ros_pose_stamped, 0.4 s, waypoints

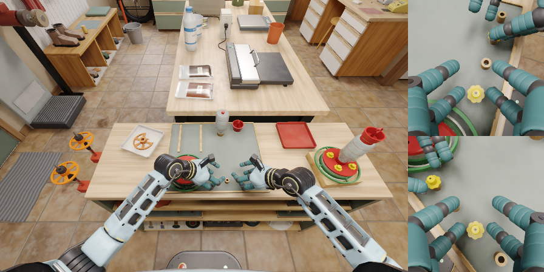R 418 -142 67, 45 51 -73, 75 -66 0, 36, tips 19 -26 131, 19 26 131, -19 21 131, -19 -21 131. L 413 -47 68, 23 -66 -72, -95 -32 0, 36, tips 19 26 131, 19 -26 131, -19 -21 131, -19 21 131. Base. Head 0 53. Camera 126 -2 685, 61 0 -80, 0 -100 0
right_pose: {position: {x: 0.4182, y: -0.1420, z: 0.0674}, orientation: {x: -0.847, y: -0.383, z: -0.335, w: 0.151}}
right_gripper: {position: 0.0357}
right_thumb: {thumb_x: 0.0186, thumb_y: -0.0259, thumb_z: 0.1312}
right_index: {index_x: 0.0186, index_y: 0.0260, index_z: 0.1309}
right_middle: {middle_x: -0.0186, middle_y: 0.0210, middle_z: 0.1313}
right_ring: {ring_x: -0.0186, ring_y: -0.0215, ring_z: 0.1315}
left_pose: {position: {x: 0.4129, y: -0.0466, z: 0.0678}, orientation: {x: 0.754, y: -0.539, z: 0.306, w: 0.219}}
left_gripper: {position: 0.0358}
left_thumb: {thumb_x: 0.0186, thumb_y: 0.0257, thumb_z: 0.1313}
left_index: {index_x: 0.0186, index_y: -0.0263, index_z: 0.1312}
left_middle: {middle_x: -0.0186, middle_y: -0.0213, middle_z: 0.1315}
left_ring: {ring_x: -0.0186, ring_y: 0.0210, ring_z: 0.1310}
base: {forward: 0.0000, left: 0.0000, turn_left: 0.000}
head: {pan: -0.001, tilt: 0.920}

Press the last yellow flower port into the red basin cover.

right_pose: {position: {x: 0.4172, y: -0.1426, z: 0.0507}, orientation: {x: -0.850, y: -0.380, z: -0.335, w: 0.147}}
right_gripper: {position: 0.0358}
right_thumb: {thumb_x: 0.0186, thumb_y: -0.0257, thumb_z: 0.1314}
right_index: {index_x: 0.0186, index_y: 0.0263, index_z: 0.1310}
right_middle: {middle_x: -0.0186, middle_y: 0.0209, middle_z: 0.1314}
right_ring: {ring_x: -0.0186, ring_y: -0.0214, ring_z: 0.1315}
left_pose: {position: {x: 0.4128, y: -0.0492, z: 0.0522}, orientation: {x: 0.750, y: -0.544, z: 0.304, w: 0.222}}
left_gripper: {position: 0.0360}
left_index: {index_x: 0.0186, index_y: -0.0261, index_z: 0.1312}
left_middle: {middle_x: -0.0186, middle_y: -0.0210, middle_z: 0.1314}
left_ring: {ring_x: -0.0186, ring_y: 0.0217, ring_z: 0.1306}
base: {forward: -0.0001, left: -0.0001, turn_left: 0.000}
